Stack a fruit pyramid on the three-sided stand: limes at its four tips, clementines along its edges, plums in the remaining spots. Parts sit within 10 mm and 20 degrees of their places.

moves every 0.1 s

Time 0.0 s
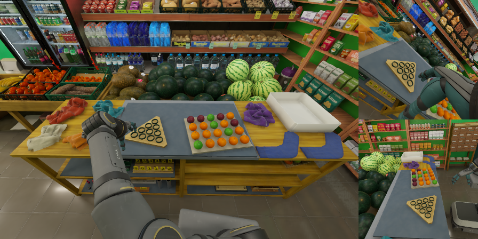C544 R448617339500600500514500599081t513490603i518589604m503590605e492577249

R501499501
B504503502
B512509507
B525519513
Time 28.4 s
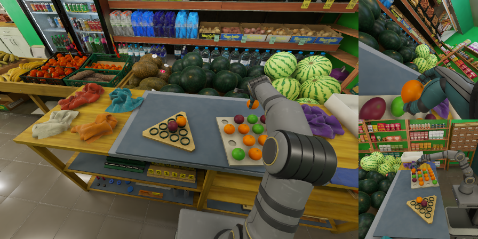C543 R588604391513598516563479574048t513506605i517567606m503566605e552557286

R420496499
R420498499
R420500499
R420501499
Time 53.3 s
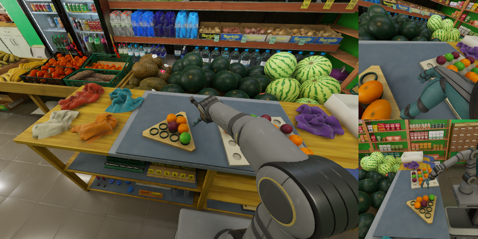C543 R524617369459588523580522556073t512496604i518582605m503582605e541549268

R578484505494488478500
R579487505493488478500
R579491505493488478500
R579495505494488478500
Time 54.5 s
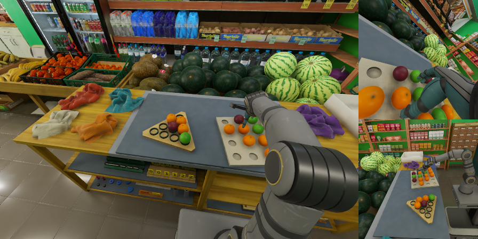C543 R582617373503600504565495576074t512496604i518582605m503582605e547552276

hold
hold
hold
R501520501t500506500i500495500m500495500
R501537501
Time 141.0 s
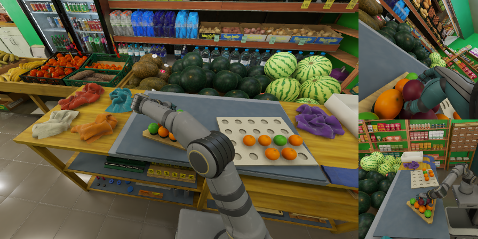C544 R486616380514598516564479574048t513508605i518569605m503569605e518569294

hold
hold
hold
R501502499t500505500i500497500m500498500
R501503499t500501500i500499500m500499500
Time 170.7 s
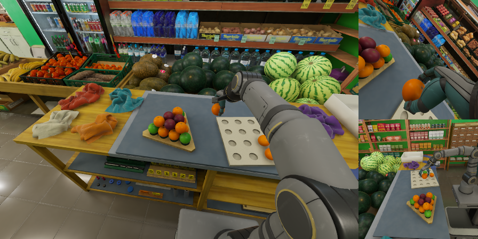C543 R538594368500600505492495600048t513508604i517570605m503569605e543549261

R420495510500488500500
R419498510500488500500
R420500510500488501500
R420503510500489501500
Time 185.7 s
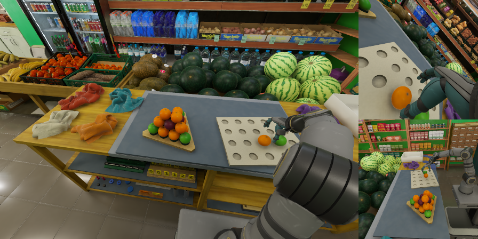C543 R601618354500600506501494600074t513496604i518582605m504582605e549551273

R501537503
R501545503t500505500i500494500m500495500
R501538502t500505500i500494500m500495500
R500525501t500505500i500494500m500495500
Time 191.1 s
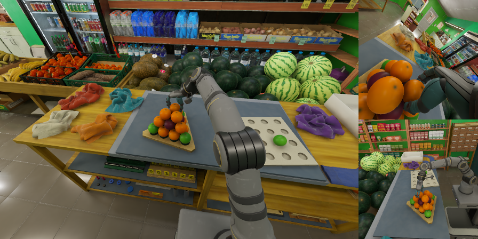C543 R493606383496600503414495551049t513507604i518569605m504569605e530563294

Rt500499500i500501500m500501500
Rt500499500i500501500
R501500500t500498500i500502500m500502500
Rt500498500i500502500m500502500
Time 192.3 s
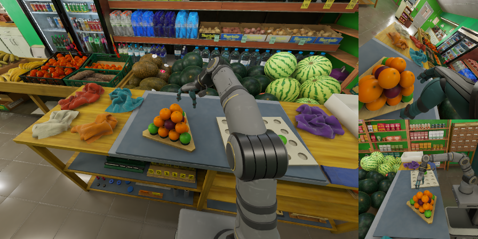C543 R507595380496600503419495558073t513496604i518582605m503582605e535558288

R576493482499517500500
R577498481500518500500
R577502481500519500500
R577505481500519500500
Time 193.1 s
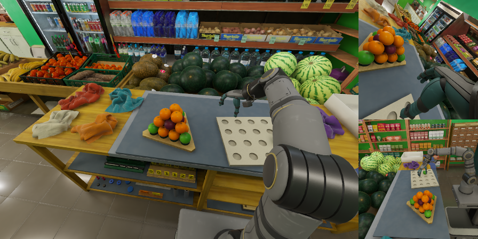C543 R555597369497600505450494586073t513496604i518582605m503582605e544551273

R576513482499521499500
R576514482499521500500
R576516482500521500500
R576517482500520500500e507503508
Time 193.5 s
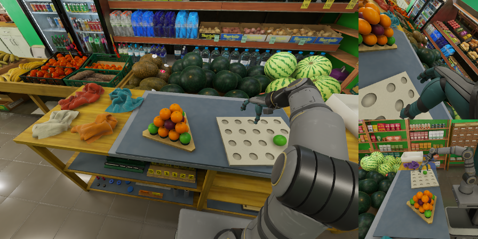C543 R578601364498600505469495595073t513496604i518582605m503582605e547551272

R575518482500519500500e508504513
R574520483500518499500e509506518
R574522483500518499500
R572524484500516499500
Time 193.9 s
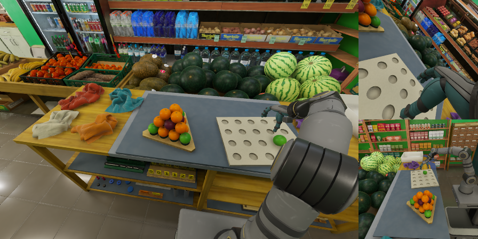C543 R600607359499600505488495599073t513496604i518582605m503582605e550552276

R567526485500514500500
R558527487500512500500
R544526490
R529522494500505499500
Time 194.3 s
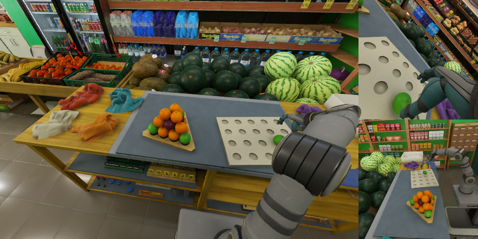C543 R617615355499600505500495600073t513496604i518582605m503582605e555556283

R516515497
hold
R503504500500501500500
R501501500
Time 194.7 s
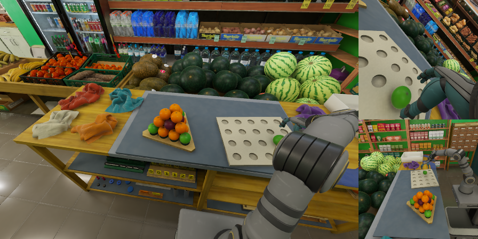C543 R620618354500600505501495600073t513496604i518582605m503582605e557558285

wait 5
R499500501
hold
hold
hold
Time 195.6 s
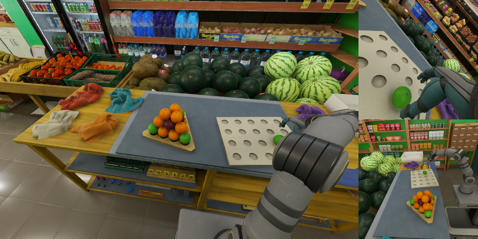C543 R619618354500600505501495600073t513496604i518582605m503582605e557558285

hold
R500519501t500505500i500495500m500495500
R500537502
R500544502t500505500i500495500m500495500
R500538502t500505500i500495500m500495500
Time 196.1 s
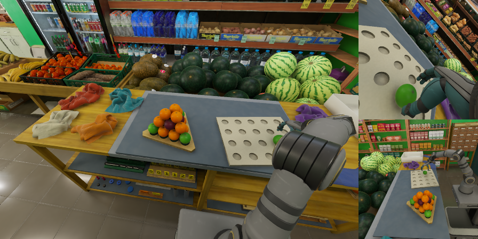C543 R619626355500600505501495600063t513501605i518577605m503577605e558559287

R500524501t500505500i500494500m500495500
R500514500t500505500i500495500m500495500
Rt500505500i500495500m500495500
Rt500505500i500495500m500495500
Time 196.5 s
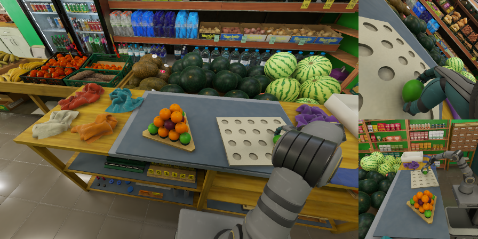C543 R619632355500600505501495600053t513506604i518571605m503571605e559560288

Rt500499500i500499500m500495500
Rt500503500i500498500m500499500
Rt500508500i500495500m500499499
Rt500513499i500493499m500498499
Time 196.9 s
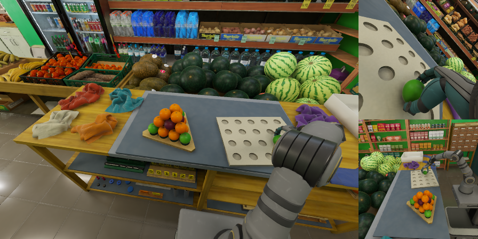C543 R619632355500600505501495600051t513507605i518570605m503570605e559560288

Rt500511499m500497499
Rt501511499i499492499m500495499
R499495501
R497488501m500495500
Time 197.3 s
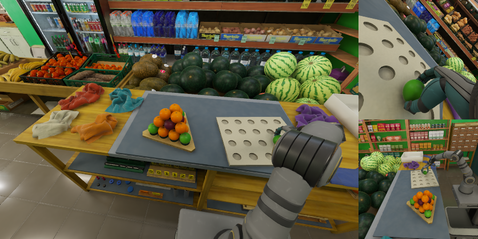C543 R619632355500600505501495600048t513509604i518569605m503569605e559560288

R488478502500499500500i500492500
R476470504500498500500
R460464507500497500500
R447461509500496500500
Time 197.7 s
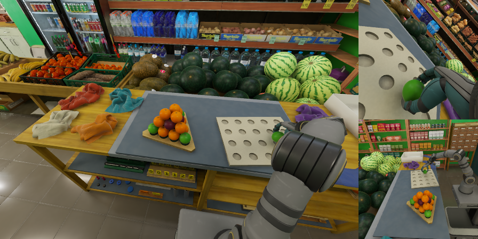C543 R614625356500600505500495600048t513508604i518569605m503568605e556557284

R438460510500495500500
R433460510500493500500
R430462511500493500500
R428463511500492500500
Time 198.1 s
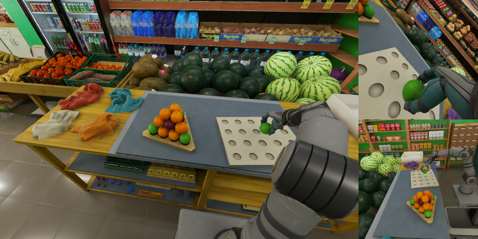C543 R595613359500600505494495600048t513508604i518569605m503568605e549551273

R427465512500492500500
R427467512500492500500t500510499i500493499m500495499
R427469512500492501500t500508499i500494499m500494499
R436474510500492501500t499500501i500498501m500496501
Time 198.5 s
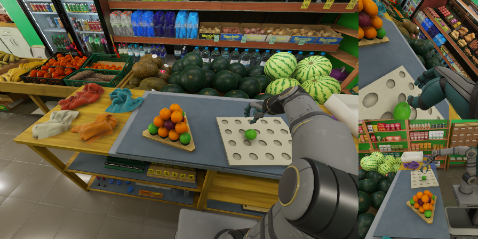C543 R573603363500600505486495599026t514522603i518559604m503562604e546549265

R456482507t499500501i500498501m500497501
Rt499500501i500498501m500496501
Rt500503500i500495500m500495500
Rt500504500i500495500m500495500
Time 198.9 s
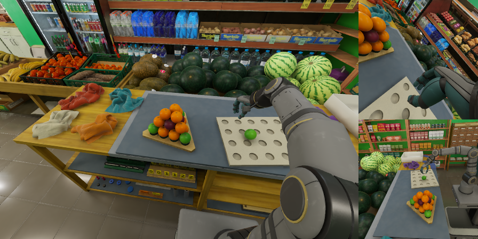C543 R562599364499600505481495598022t513522604i518556605m503557605e545549263

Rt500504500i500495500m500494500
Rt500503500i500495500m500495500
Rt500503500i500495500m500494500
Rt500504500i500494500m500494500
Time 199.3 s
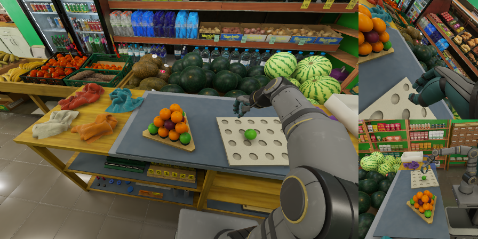C543 R562598364499600505481495598012t513526604i518550606m503551606e545549263

Ri500494500m500494500
Rt500504500i500494499m500494499
Rt500501500i500498500m500499500
R504500503t500494500i500512500m500510500
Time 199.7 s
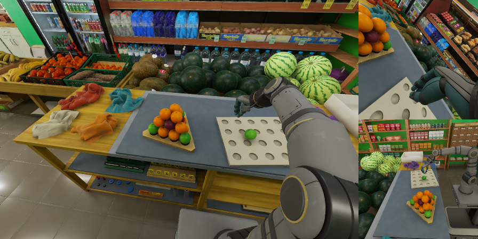C543 R562598364499600505481495598001t513530604i518543605m503544605e545549263

R509500507500501499500t500488500i500517500m500513500
R514503510499503496500t500484500i500518500m500516500
R517509510498506491500t500482500i500519500m500516500
R518515508497510486500t500482500i500519500m500517500
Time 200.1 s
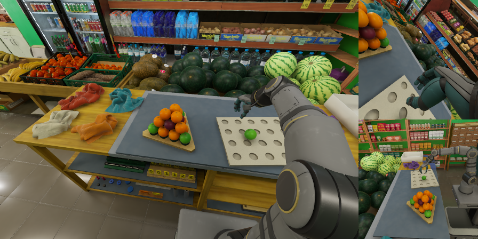C543 R565599366502600505483496599036t513514605i518564606m503562605e545549265

R518520505496513482500t500482500i500518500m500520500
R517522502495515480500
R515523501495516478500
R515523500495516478500
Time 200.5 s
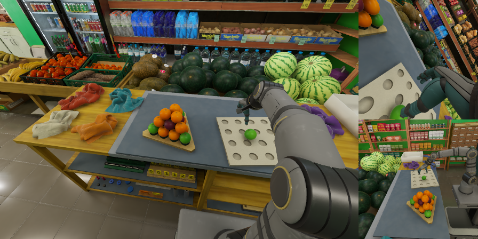C543 R571606367521598498498503600072t513497605i518582606m503581606e544549267

R514524500496516477500
R514524500496515478500
R514524499496514480500
R513523499497511484500
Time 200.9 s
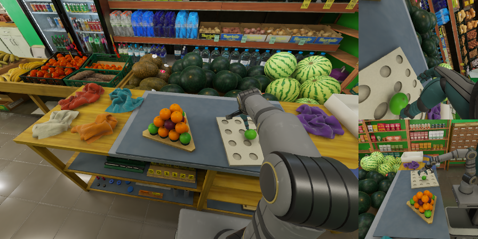C543 R575613366541590488515506599073t513496605i518582606m503582605e541550271

R513521498498508489500
R510516498499504493500
hold
hold
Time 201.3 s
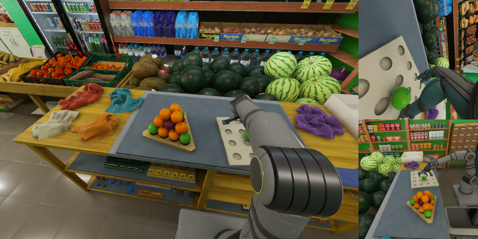C543 R579618366549586484522506597073t513496605i518582606m503582605e539551274

hold
hold
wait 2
R510516497t500504500i500498500m500497500
R519531494t500505500i500497500m500495500
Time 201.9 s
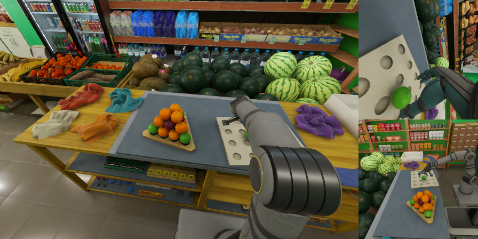C543 R579619365549585484522506597072t513497605i518581606m503581605e539551274

R523538492
R520533493t500504500i500497500m500495500
R512521495t499505500m500495500
R507511497i500497500m500495500
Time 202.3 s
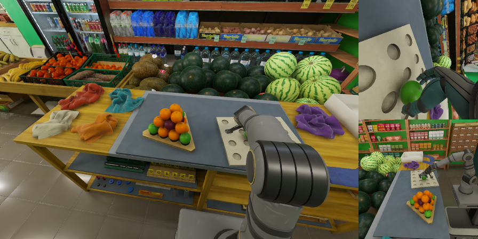C543 R585629363549585484522506597061t513503605i518578606m503575605e539552277

R503505499t500504500m500495500
Rt500504500i500497500m500495500
Rt500504500m500495500
Rt500499500i500498500m500500499
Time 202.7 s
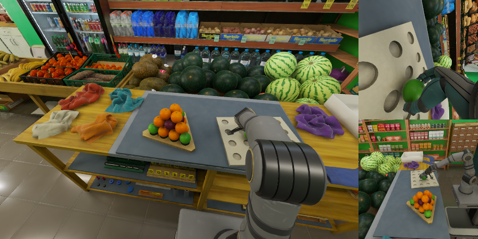C543 R586630363549585484522506597053t513506605i518574606m503570606e539552278

Ri500497500
hold
hold
Ri500497500m500500501
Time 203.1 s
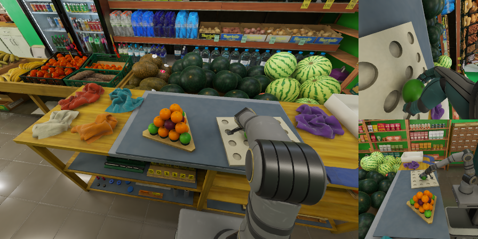C543 R586630363549585484522506597054t513505605i518572606m503571605e539552278

hold
Ri500497500
Rt500503500i500500499m500499500
Rt500508500i500498500m500498500
Rt501512499i500495499m500496499
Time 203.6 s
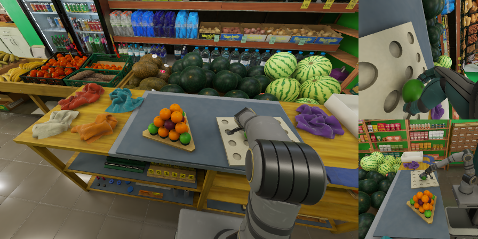C543 R586630363549585484522506597052t513506605i518571605m503570606e539552278

Ri500494500
Rt500511499i500491499m500494499
R501498500i500491499m500494499
R500492500t500511499
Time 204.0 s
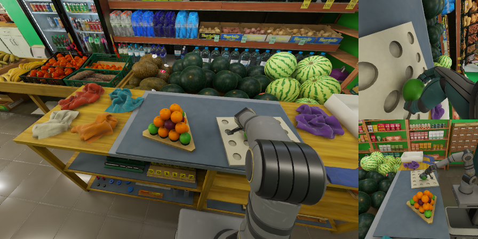C543 R586630363549585484522506597048t513508604i518569605m503569605e539552278

R498483500
R491471501500499502500
R483460502500497503500
R470452504501494506500
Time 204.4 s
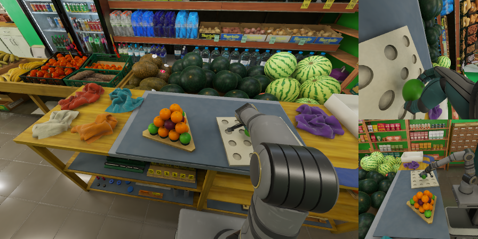C543 R584624363548586484521506598047t513508604i518569605m503568605e540551274

R459448505501491508500
R449450506501489510500
R443452507501488511500
R439456508501487511500
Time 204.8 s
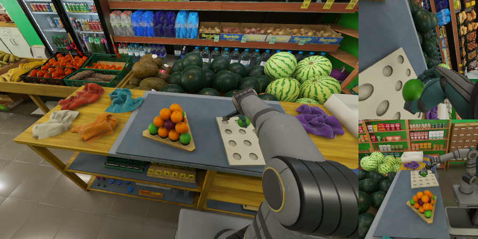C543 R570609365542590490511506599047t513508604i518569605m503568605e542549267

R437459508501487512500
R435462508501486513500
R434465508501486513500
R433467508501485513500
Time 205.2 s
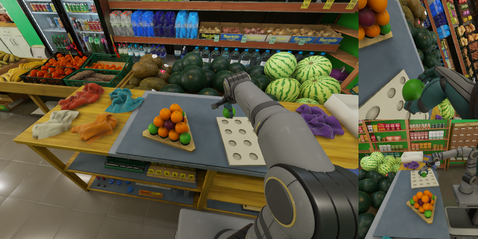C543 R551597368532595496496506600047t513509604i518569605m503568605e541549266

R432470508501485513500
R431473509501485513500
R430475509501485514500
R429478509502486513500
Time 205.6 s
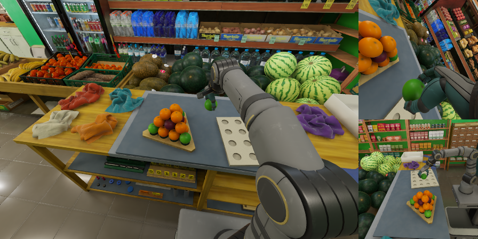C543 R530589370519598501481503598047t513509604i518569605m503568605e539550268

R428482509501486513500
R428487510502487512500
R428493510501488511500
R433503509501489510500
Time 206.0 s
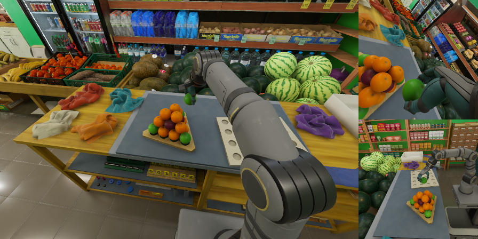C543 R508585373507600504467499594047t513508604i518569605m503568605e535551273

R441512508501491509500
R457522505
R472527504501496504500
R486526502
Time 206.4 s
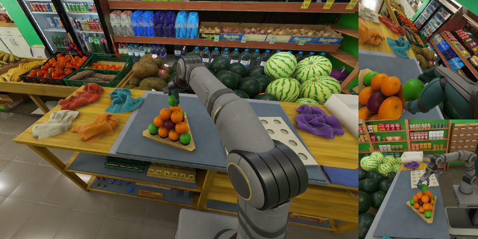C544 R493589373499600505460495592047t513508604i518569605m503568605e533552275

R494521501
R499514500
hold
hold
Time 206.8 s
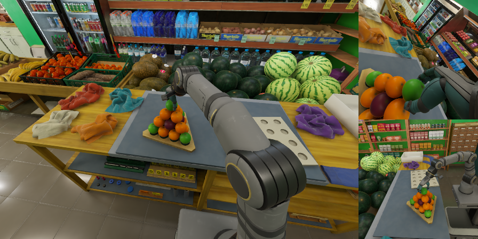C543 R490595375498600505459495591047t513508604i518569605m503568605e532553277

R501500500
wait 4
R502499500
hold
hold
hold
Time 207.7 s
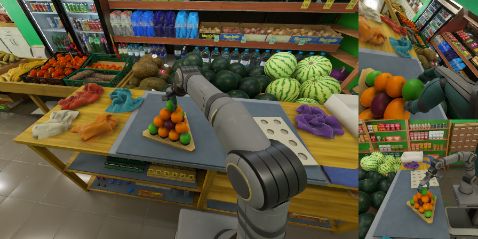C543 R490595375498600505459495591047t513508604i518569605m503568605e532553277

hold
R501502500t500506500i499496500m500498500
R501503501t499500500i500499500m500499500
R501503501t500499500i500501500m500501500
Rt500499500i500502500m500502500
